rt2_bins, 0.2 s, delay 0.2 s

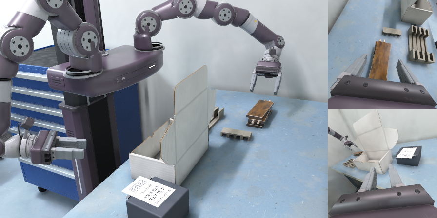R 203 -364 136, 78 60 -16, 59 -80 -12, 35. L 501 363 120, 5 -70 -71, -100 -6 0, 85. Base. Camera 827 -859 571, -51 76 -40, 84 54 -5

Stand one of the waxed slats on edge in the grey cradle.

0 128 128 128 128 128 128 159 128 128 128 128 128 128 24 127 140 125
